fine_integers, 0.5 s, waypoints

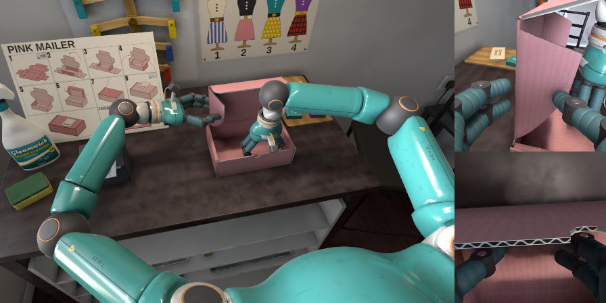R 518 -12 20, 7 1 -100, -1 100 1, 49, tips 0 -34 145, 12 31 146, -12 33 146. L 606 122 145, 18 -95 -26, -98 -19 1, 42, tips 0 31 146, 12 -27 146, -12 -27 147. Base. Camera 3 216 662, 64 -15 -75, -22 -98 1
51791,-1193,2001,-146,30681,193,4895,0,-3400,14547,1152,3137,14635,-1151,3273,14633,60618,12181,14498,15581,-12797,11811,4160,0,3133,14599,1152,-2734,14626,-1151,-2741,14685,0,0,0

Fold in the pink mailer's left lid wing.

51719,-1312,974,-179,30703,-112,5471,0,-3371,14567,1151,4188,14835,-1151,3261,14715,61292,10802,14486,15601,-12783,11815,1350,0,1709,14553,1151,-1591,14591,-1152,-1539,14576,5,2,1
